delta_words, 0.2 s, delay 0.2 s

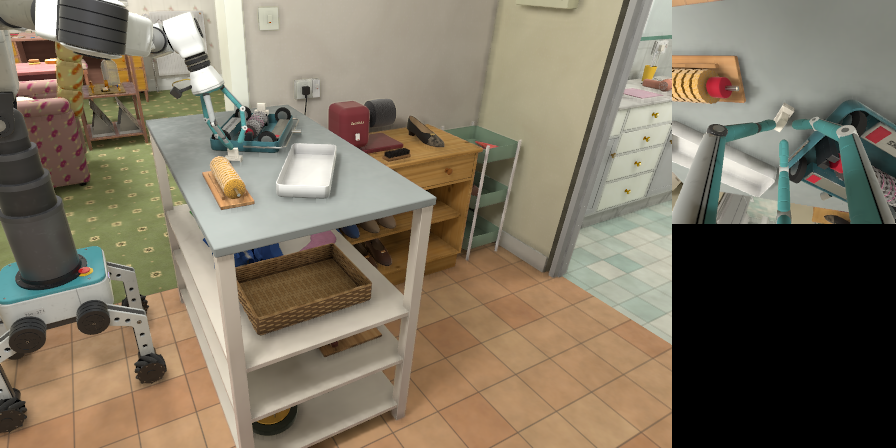R -275 416 1194, 31 95 -2, 7 -1 100, 29, tips 0 -21 200, 18 11 200, -18 10 199. Base. Camera 1245, 1 49 87, 100 -2 0

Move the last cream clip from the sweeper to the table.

R right 7 up 53 away 72 tipaway 7 ccw 1 tipright 5 open 1t500500500i499499500m500500500 B500500500
